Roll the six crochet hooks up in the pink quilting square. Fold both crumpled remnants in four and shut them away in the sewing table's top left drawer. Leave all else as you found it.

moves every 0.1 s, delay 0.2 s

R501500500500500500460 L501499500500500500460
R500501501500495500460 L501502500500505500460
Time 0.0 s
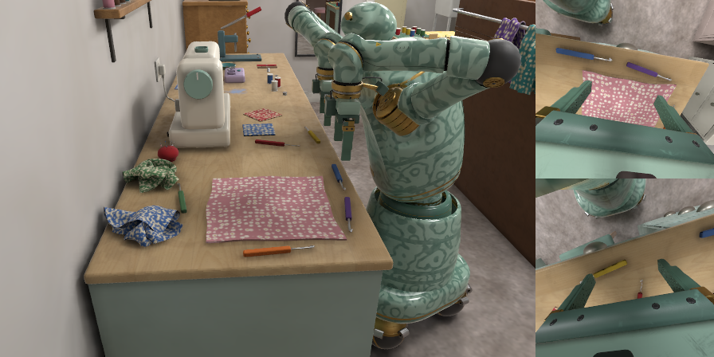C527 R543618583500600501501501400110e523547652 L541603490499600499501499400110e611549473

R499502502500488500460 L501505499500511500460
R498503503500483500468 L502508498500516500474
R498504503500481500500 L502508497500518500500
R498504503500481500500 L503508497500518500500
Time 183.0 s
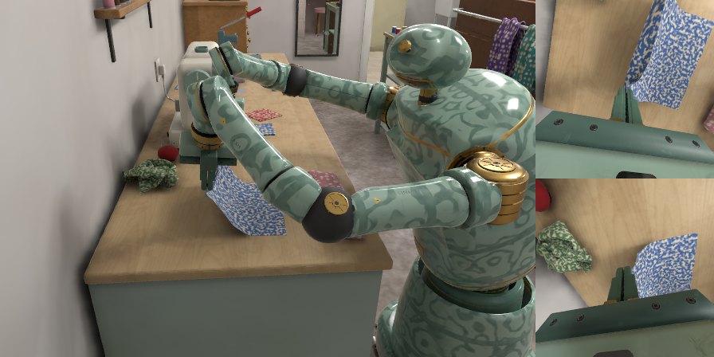C527 R464612509487599496599513501002e515581566 L463611454487595528599510513002e522594402

L501499501500499500500
hold
L501499500
hold
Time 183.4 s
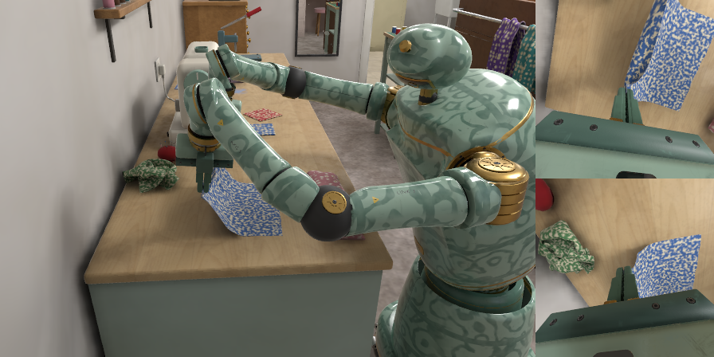C527 R463613509486599496599514501002e514583564 L462612454486595527598510514002e522595403

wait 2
R509499500501501502500 L509499500500500501500
R517499500501501504500 L517499500499499503500
R520498500501500504500 L522499500499498503500
R520499501502500504500 L522500500499498503500
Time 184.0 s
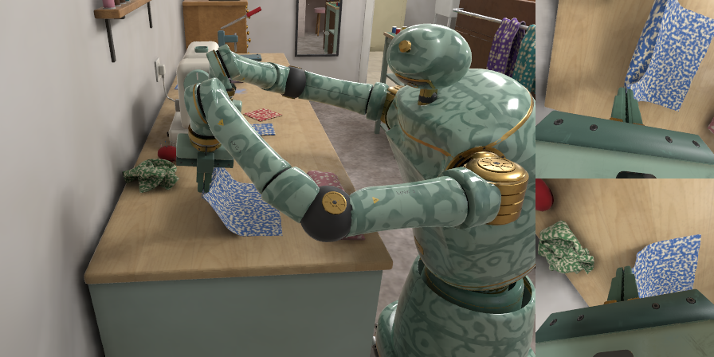C527 R464613509485599497599515500002e515582565 L463612454486595527598511514002e522595402

R519501501502500504500 L522501500499499503500
R520502500502500505500 L522501499499499503500
R519503500501500505500 L521501500499499503500
R519504500500500506500 L520503500499499504500
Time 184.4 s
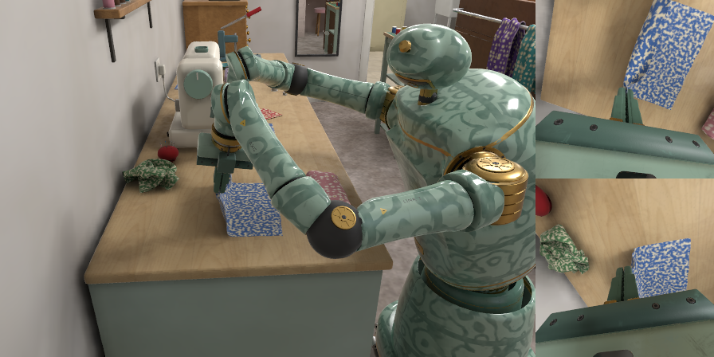C527 R472613510478598499598522501002e517582571 L471612454479595525597517516002e525597395

R518506501500500506500 L520505500499498505500
R517507501500500506500 L520506499499498506500
R517508500500500506500 L519508500499499506500
R517508500500500506500 L518508500500499506500
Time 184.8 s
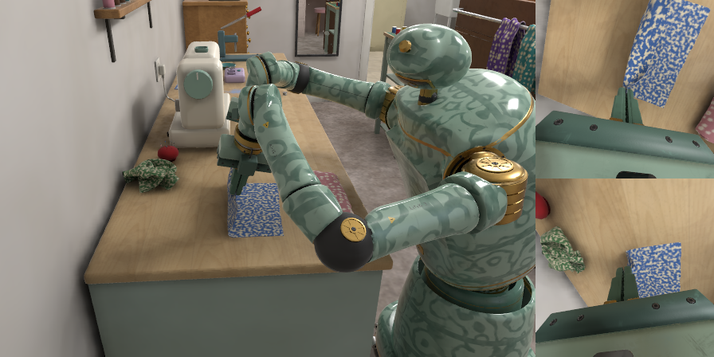C527 R479615510469595500595531500002e519582577 L480614454473593523595524518002e527599389

R516509500500500506500e502508505 L518509500500498506500
R515509500500500506500 L517510500499498506500
R513510500500500505500 L515510500499499506500
R512510500501500505500 L514510500500500505500
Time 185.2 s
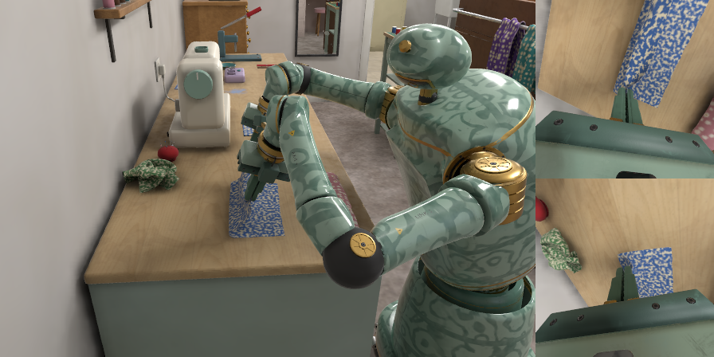C527 R486619510461592500592539500002e521584580 L487617454463591522592532520002e530603384

R512510500501500505500 L513510500500500505500
R511511500500500505500 L512511500500500505500
R511512500500500504500 L511512500500500505500
R511511500500500504500 L511512500500500505500
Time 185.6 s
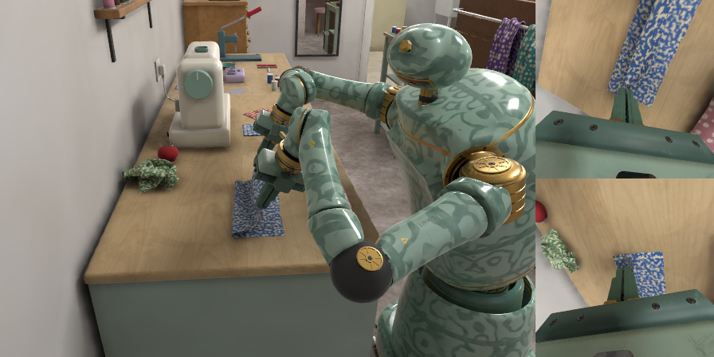C527 R491623510455589500589545501002e521587582 L492621454457588521590539521002e533607381

R510510499500500504500 L511512500500500504500
R509510500500499504500 L510511501500500504500
R507510500 L508511500
R505509500500500501500 L507509500
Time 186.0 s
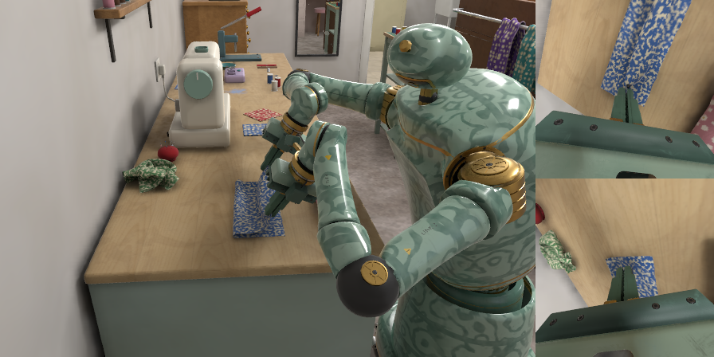C527 R495628510449586500586551500002e521589582 L497627454450584521586546520002e535612379

R505509500 L506509500
R505509500 L505509500
R505508500 L505509500
R505508500 L505508500
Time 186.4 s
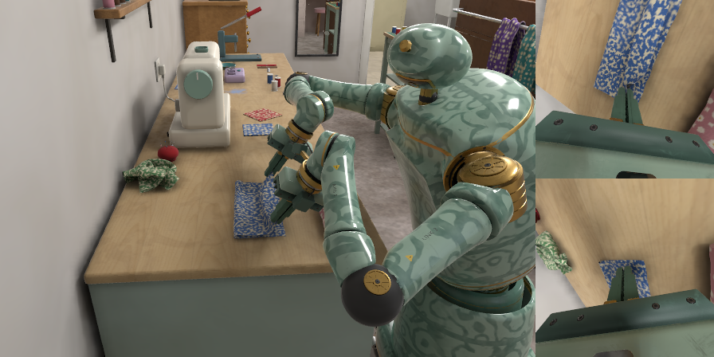C527 R497632510447585500585553501002e521591583 L500631454448583521585548520002e537615378

L503505500
hold
hold
hold
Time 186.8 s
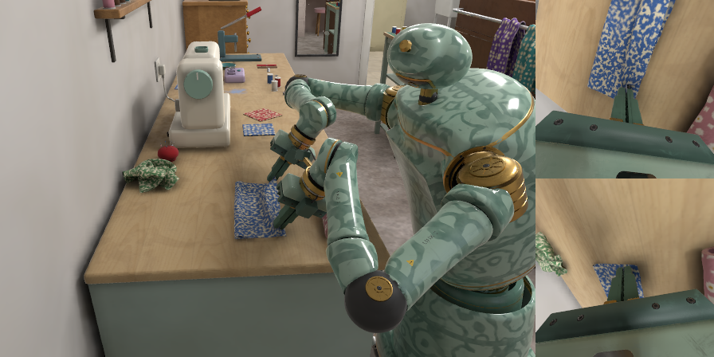C527 R499635510447585500585553501002e521593583 L502635454448583520585548520002e538618377

R502499500 L502498500
R504499501 L504498499
R504498501 L505498499
R504498501 L504499499
L502499500
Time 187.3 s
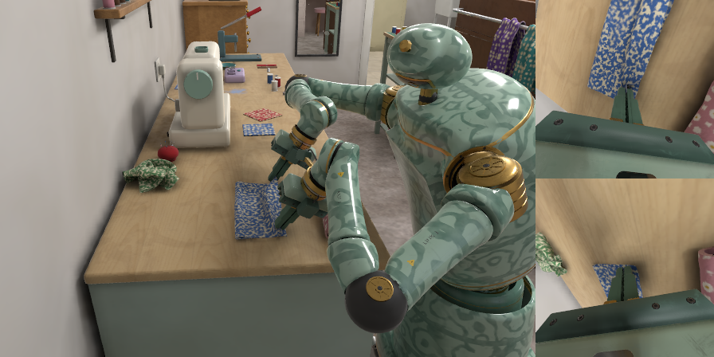C527 R500635510447585500585553500002e521593583 L502635454448583520585548520002e538617377

hold
hold
hold
hold
R501498500500500500518 L501499500500500501518
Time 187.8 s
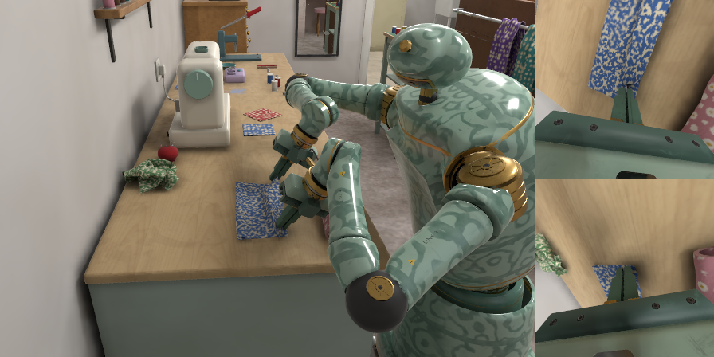C527 R501635510447585500585553501002e521592583 L503635454449583520585548520002e538617377

L502498500
R502497500 L502497500
L502497500
hold
hold
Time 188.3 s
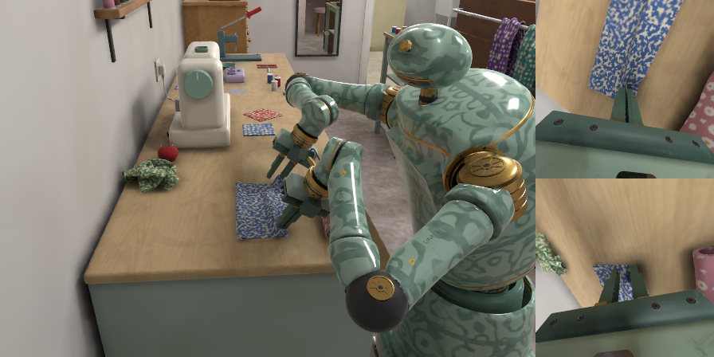C527 R501635510447585500585553501020e521592583 L503634454448583521585548520002e538617377

R501499500
hold
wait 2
R506497500500500499500 L506497499500500498500
R511495501500500497500 L511495498500500496500
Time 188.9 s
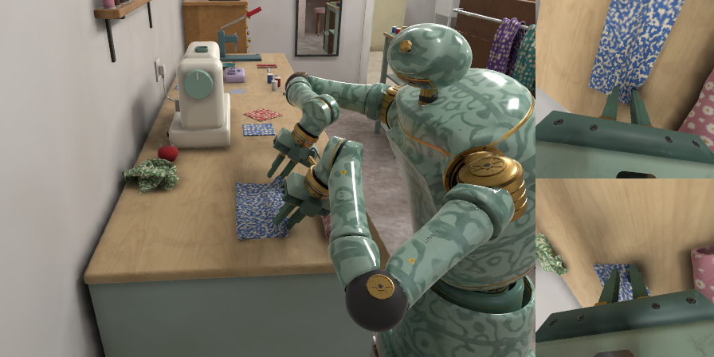C527 R501634510447585500585553501020e521591583 L504634454448583520585548520020e538616377

R513493502500500496500 L513493497500500495500
R512491502500500495500 L512492498500499494500
R509486501500500491500 L510488499499496491500
R507481501500500487500 L507483499499493487500
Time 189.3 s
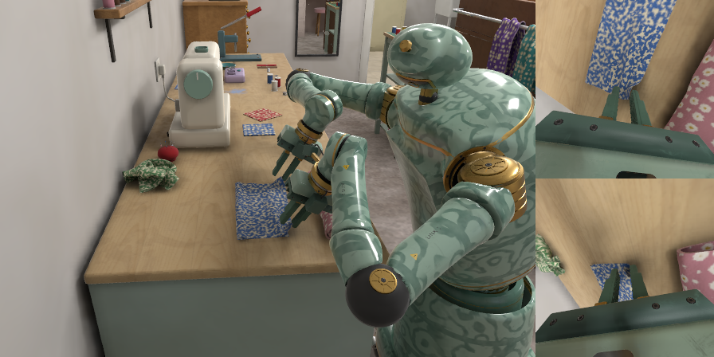C527 R505632511451587500587549501020e522589583 L507632453452585521587544521020e538613375

R504478502500500484500 L504480499499491485500
R501478504500502484500 L502480497499490485500
R497482506498507488500 L499482494499488488500
R495488508497513492500 L496485490500486491500
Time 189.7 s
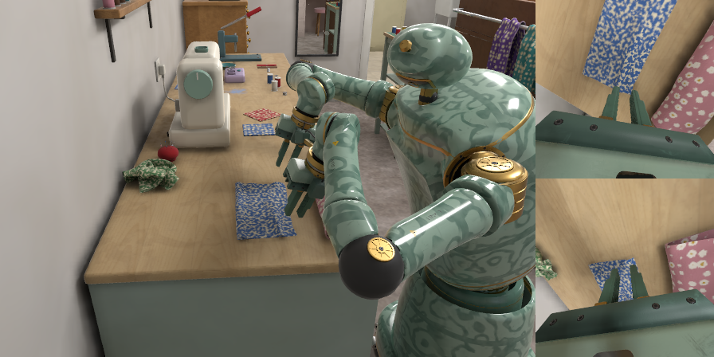C527 R507625512468595500595532501020e523582584 L510625453467593516591528530020e535600377

R493494510498517494500 L494489486500484493500
R492495512498517495500e504497504 L493491482501482494500
R491496513498517496500 L493492481500482495500
R492496513498517496500 L493492482500482496500
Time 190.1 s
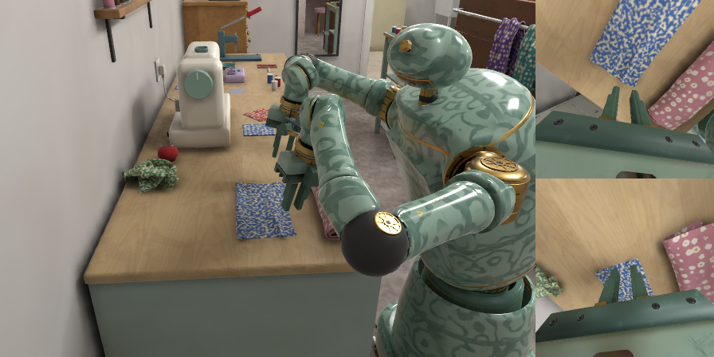C527 R505620515480598502596520481020e525577585 L508619448477597510586516549020e535590376

R492496513498517496500 L493492481500482496500
R492495512498517495500 L494492481500482496500
R491495512498517495500 L493492481500482496500
R491496512498517496500 L493493482500482496500
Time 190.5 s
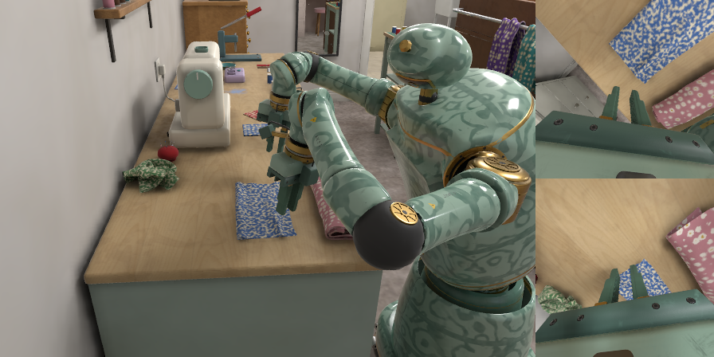C527 R501619521487599503590513458020e527576588 L505616440481598505571510570020e538584373

R492496512498517496500 L493493482500482496500
R492495512498517495500 L493492482500482495500
R492495512497517495500 L493492482500482495500
R492496511498516496500 L494492483500483496500
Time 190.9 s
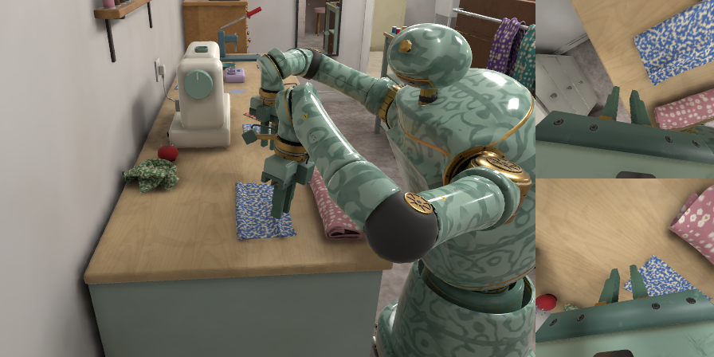C527 R498618525494600502579507439020e529575590 L502614433486599502554506584020e541580371

R495497507499510498500 L497495489500489498500
hold
hold
hold
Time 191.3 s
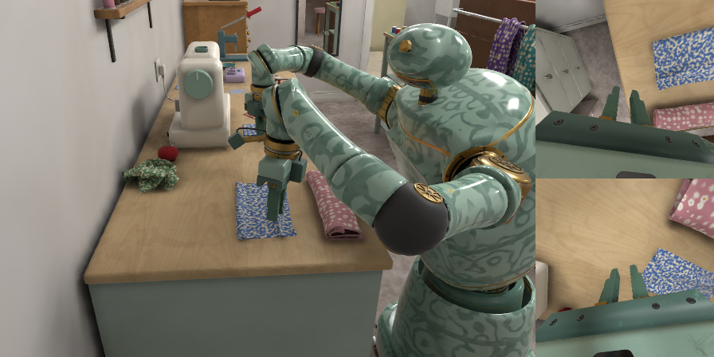C527 R494616529500600500565500424020e531573591 L500611427491600500533503594020e543576369

R502499507500502500500 L498501519500495499524
R503498514500504500500 L496504538500490498500
R503497519499505500500 L495505550500487497500
R503497517500504500500 L495504549501487498500
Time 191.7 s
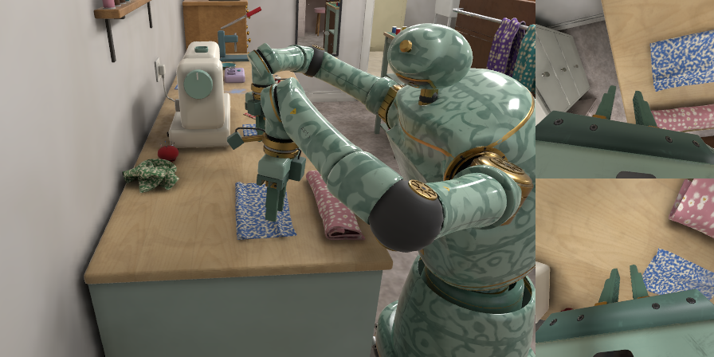C527 R495616530500600500564501423020e531573592 L499611429492600500531503595031e542575371

R503496516500504500500 L495504548501487498500
R503497516500505500500 L495505548501487498500
R503497517500505500500 L495505549501487498500
R503497517500505500500 L495505548501487498500
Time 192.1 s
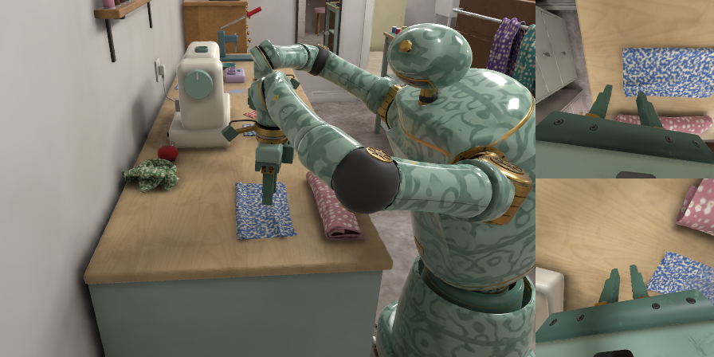C527 R495615537500600500559500419020e536573597 L497614449496600499513502599044e532571387

R503497517500505500500 L495506548501489499500
R503497517500505500500 L495507546500492500500
R503497516500505500500 L495509544500496500500
R503497516501505500500 L495510542500499500500
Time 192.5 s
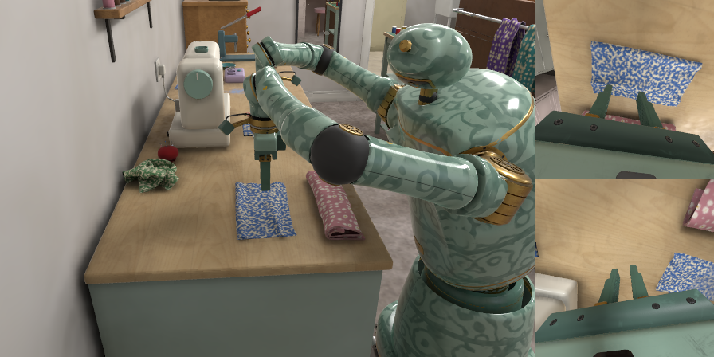C527 R496614545500600500552500414020e540574601 L494617472500600499494501600044e525569405

R503497517501505500500 L495511542499500500500
R504497517500504500500 L495511542
R504497517500504500500 L495511542499500501500
R503497516500505500500 L496512541499500501500
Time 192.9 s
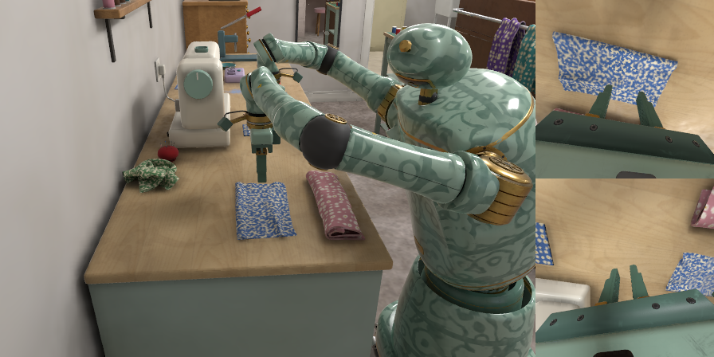C527 R497613552500600500546500411020e545575605 L492621489501600497492503600044e523571424

R503497516500505500500 L496514537499500501500
R503497517500505500500 L497516530
R503497517500505500500 L498519518500501501500
R503497515500505500500 L499518507
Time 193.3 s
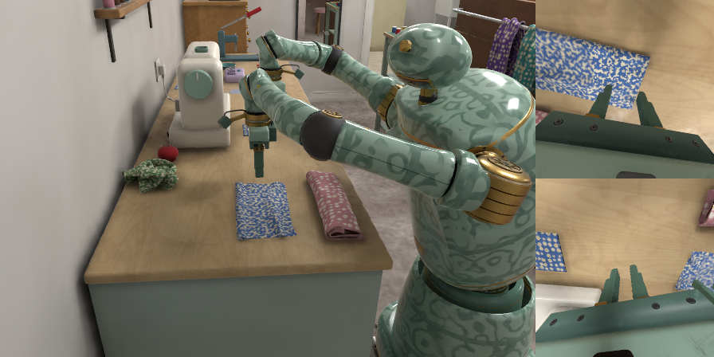C527 R498612558500600500540500408020e549576608 L490626503501600495491505599044e524576443

R502497509 L500512501
hold
R501499500
hold
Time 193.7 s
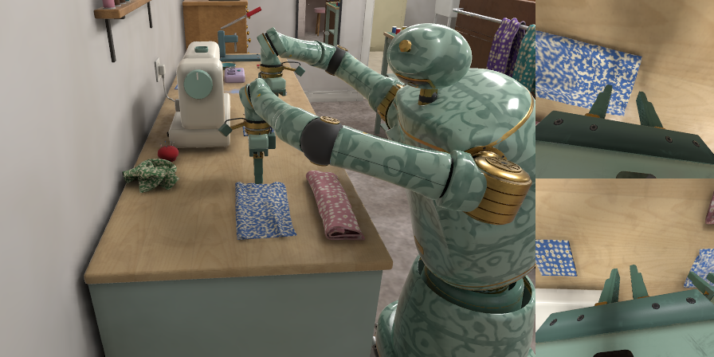C527 R499611564500600500535500406020e553577610 L489633508501600495492505600044e525581448

L500500500
L500504499
L501509498
L501510498
L501509498
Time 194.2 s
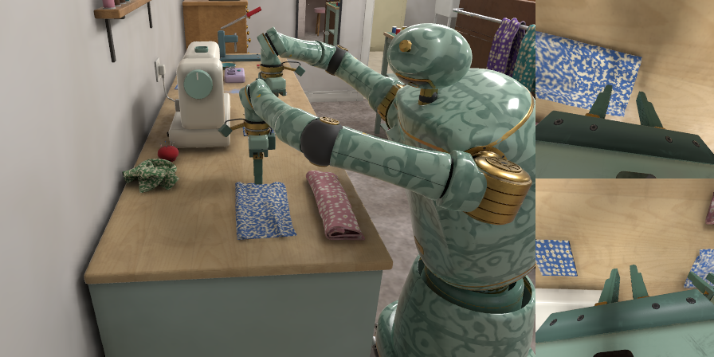C527 R499611564500600500535500406020e553577610 L489634508500600495492505600044e525582448

L500507498
L500506499
hold
hold
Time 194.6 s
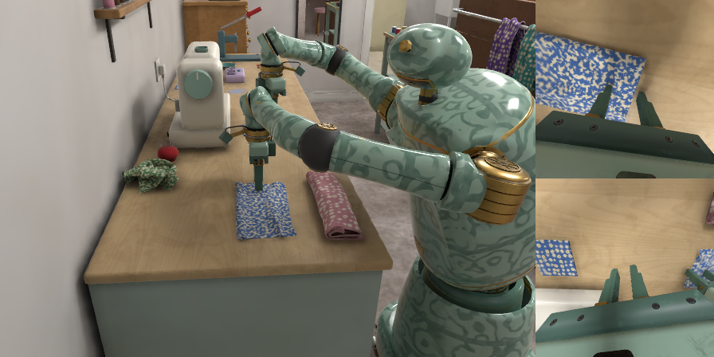C527 R499611564500600500535500406020e553577610 L489638507500600495492505600044e524584446

hold
L501502500499500500494
L501502499
L501502498499500500494
L501502498
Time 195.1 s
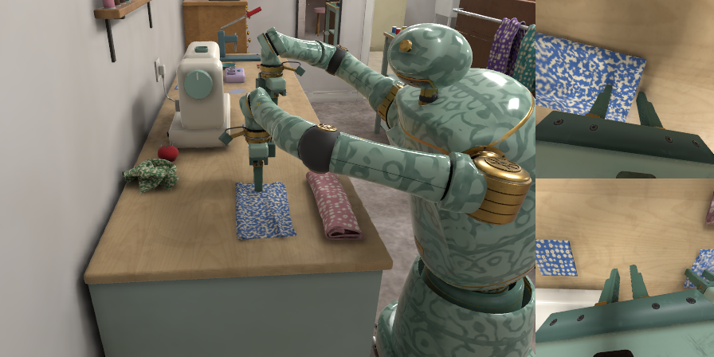C527 R499611564500600500535500406020e553577610 L489638507500600495492505600039e524584446

L501502498500500500494
L501502497
L501502497499500500494
hold
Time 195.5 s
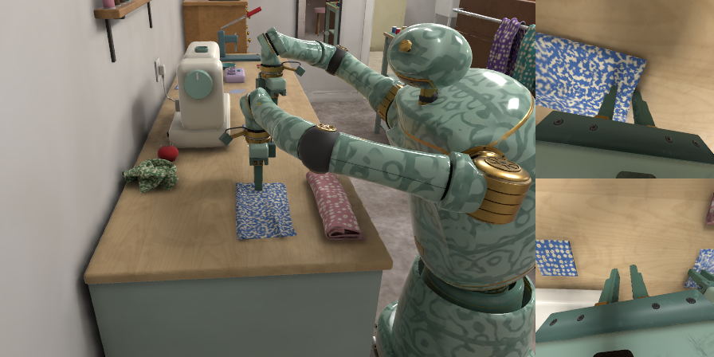C527 R499611564500600500535500406020e553577610 L489638507500600495492505600028e523584446

L501502497499500500494
hold
L500501497499500499494
hold
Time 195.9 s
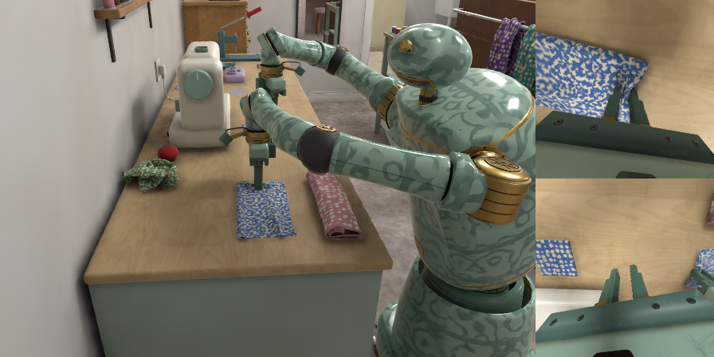C527 R499611564500600500535500406020e553577610 L489638506500600495492505600016e523584445

L501501499500500500497
L501501499
L500501499500500500497
hold
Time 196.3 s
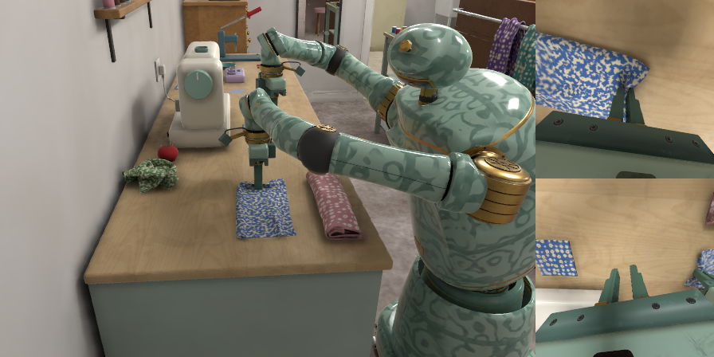C527 R499611564500600500535500406020e553577610 L489638505501600495491505599006e523584445

hold
L501498498502500500500
L501493497504500501500
L501490496506500501504e497492482
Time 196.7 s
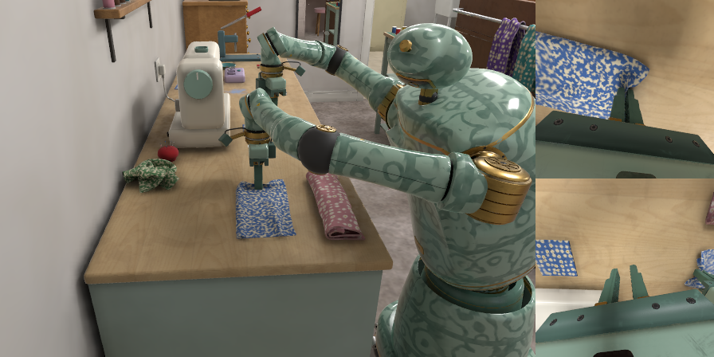C527 R499611564500600500535500406020e553577610 L489638505501600495491505599003e523584445

L501488496506500500500
L501488496506501500500
L501490496505500500500
L501493497503500500500
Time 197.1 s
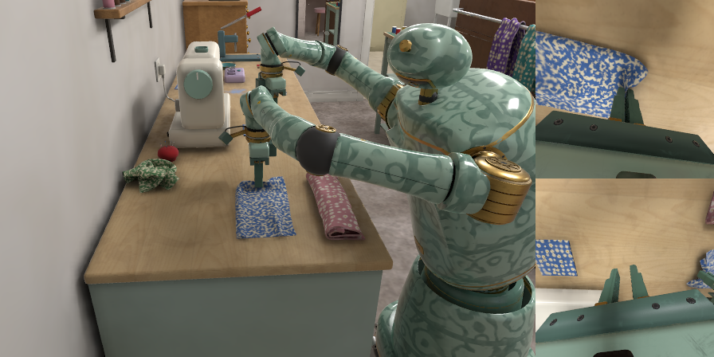C527 R499611564500600500535500406020e553576610 L490635504500600502491498600004e522582438

L501497499502500500500
hold
L500500500
hold
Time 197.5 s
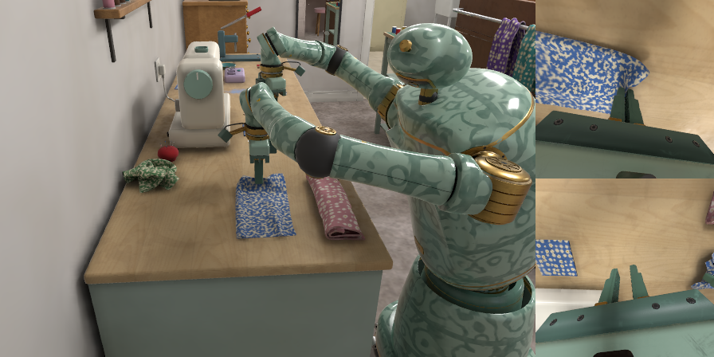C527 R499611564500600500535500406020e553576610 L490632503499600507492493599004e521581434

hold
L501494494502500500500
L502488489505500501500
L502484485507500501500
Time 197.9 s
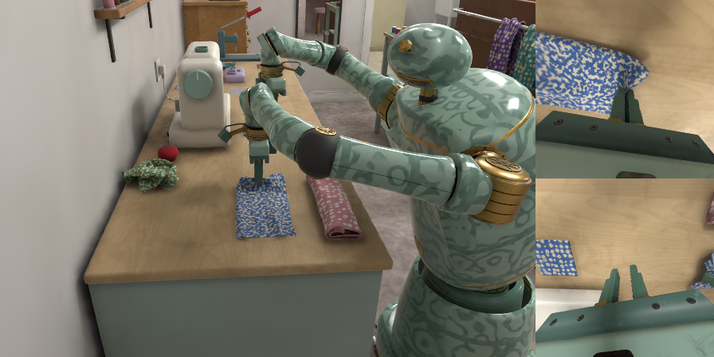C527 R499611564500600500535500406020e553576610 L490632503500600507492493599004e521581434

L502485485507500500500
L502486485507500500500
L502487485507500500500
L502488483507500500500
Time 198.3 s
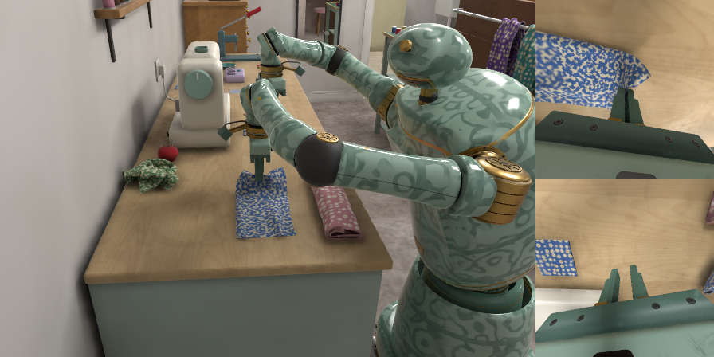C527 R499611564500600500535500406020e553576610 L490626497498599516492483598004e521580424

L502490483508500500500
L502491483508500500500
L502492482508500500500
L502494481508500500500
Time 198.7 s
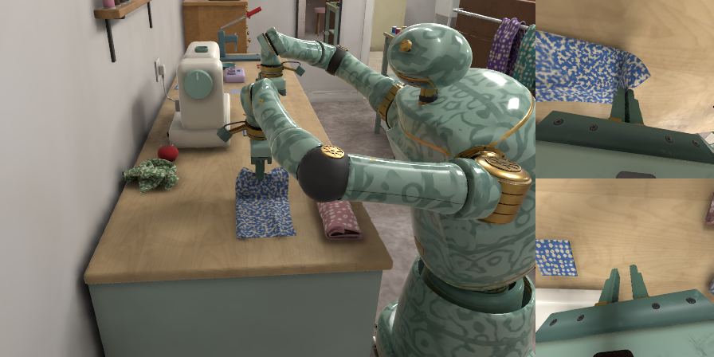C527 R499611564500600500535500406020e553576610 L491622491497597526492474596003e521581412

L502496481508500501500
L503498481508500500500
L503500481508500500500
L502502482508501500500
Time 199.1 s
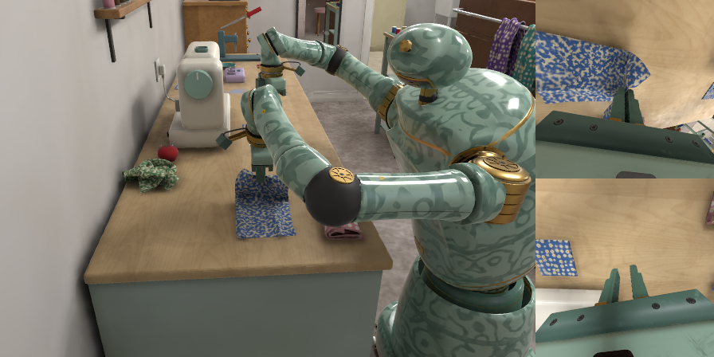C527 R499611564500600500535500406020e553576610 L491620482496592538492462592003e523585400

L502504482508501501500
L502505482508500501500
L502505482508500500500
L502506484507500500500
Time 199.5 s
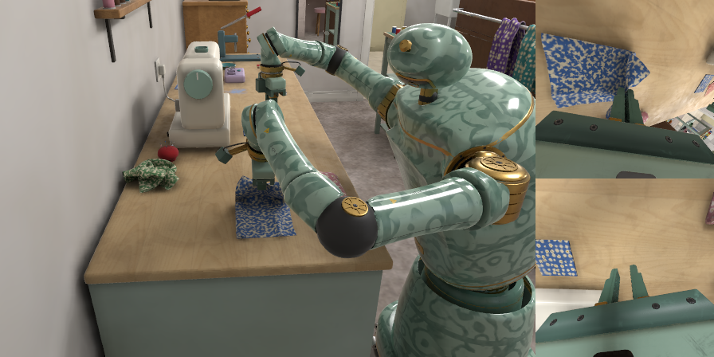C527 R499611564500600500535500406020e553576610 L492621475496588547493453588003e527591388

L502508486506500500500e512512482
L502509488505500500500
L501509488505500500500
L501509488505500500500
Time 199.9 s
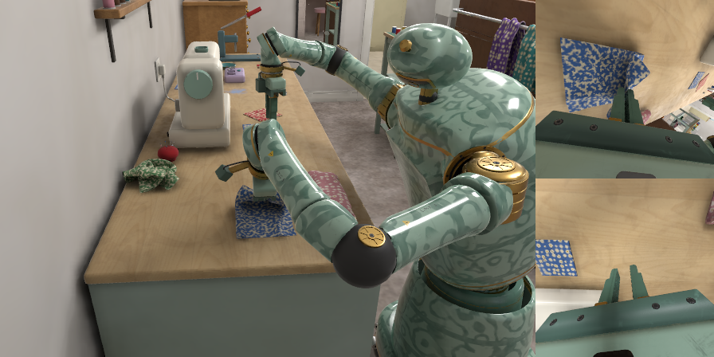C527 R499611564500600500535500406020e553576610 L493624468495583556493444582003e532598380

L502510489504500501500
L502510489504500501500
L501509490504500500500
L501505494503500500500
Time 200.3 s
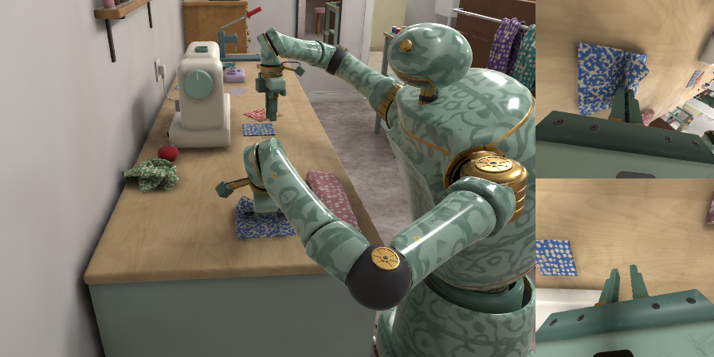C527 R499611564500600500535500406020e553576610 L493628463495579561494438579003e537603374

L501501498
L501499500
hold
hold
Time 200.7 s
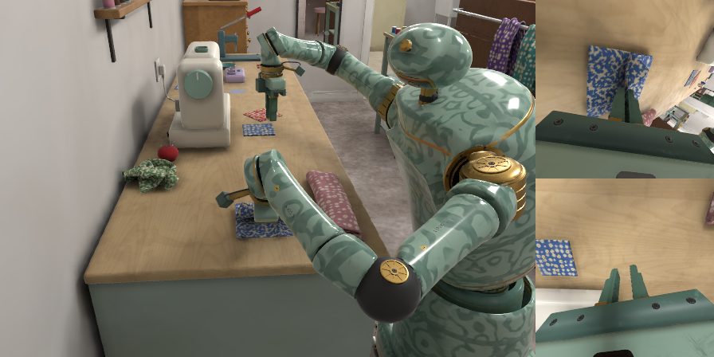C527 R499611564500600500535500406020e553576610 L493630461494577564494436576003e540606371

L501503498
L501507496
L501509495
L500508496
L501505497
